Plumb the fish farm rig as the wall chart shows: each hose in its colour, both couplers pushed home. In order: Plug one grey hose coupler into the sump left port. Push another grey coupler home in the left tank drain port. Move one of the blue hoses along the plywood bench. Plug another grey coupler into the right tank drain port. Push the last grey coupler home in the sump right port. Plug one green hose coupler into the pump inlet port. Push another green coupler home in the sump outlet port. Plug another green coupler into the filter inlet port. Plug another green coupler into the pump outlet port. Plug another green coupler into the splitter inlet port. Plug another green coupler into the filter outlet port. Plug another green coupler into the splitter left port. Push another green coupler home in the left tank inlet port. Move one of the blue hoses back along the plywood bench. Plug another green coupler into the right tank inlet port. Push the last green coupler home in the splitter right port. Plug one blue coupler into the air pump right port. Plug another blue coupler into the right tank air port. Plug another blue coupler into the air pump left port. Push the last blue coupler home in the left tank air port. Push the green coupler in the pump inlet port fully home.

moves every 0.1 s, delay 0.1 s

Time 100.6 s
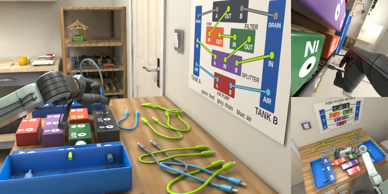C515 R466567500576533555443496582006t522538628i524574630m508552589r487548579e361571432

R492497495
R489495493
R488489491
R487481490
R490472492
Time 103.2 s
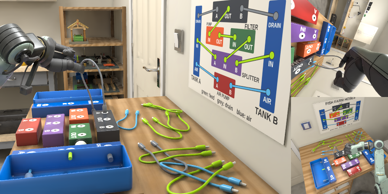C515 R451538482577534554443496582005t522539628i524574630m508552589r487548580e362571431

R497484541497504506500
R496484544497504507500
R497485544498505507500
R496490541498506505500
R493496539497507504500
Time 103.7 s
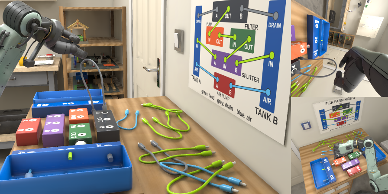C515 R450530505576547544452495588005t522539628i524574630m508552589r487548580e375569439

R491500537497508503500
R489507530498510501500
R487515523498512500500
R485519519498514499500
R487523512498515498500
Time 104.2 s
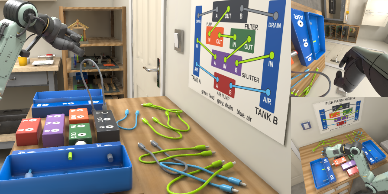C515 R445534521582552525471499596005t522539628i524574630m508552589r487548580e369569445

R491529504499515496500
R493534499499516495500
R495536494498516495500
R498537491498516494500
R500539489498516492500
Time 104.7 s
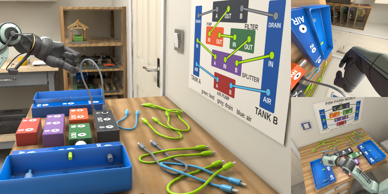C515 R441551521589546497502503600005t522539628i524574630m508552589r487548580e355571433

R503539489499516491500
R506537489499516491500
R509533489499516491500
R512526491500516490500
R514518493500512491500
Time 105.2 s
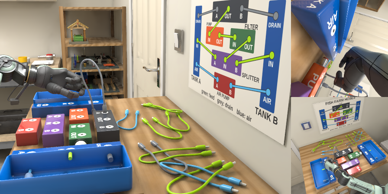C515 R445570513589531467534502594005t522539628i524574630m508552589r487548580e353571428

R514511494500506495500
R510506494
R504502497
R501501499
hold
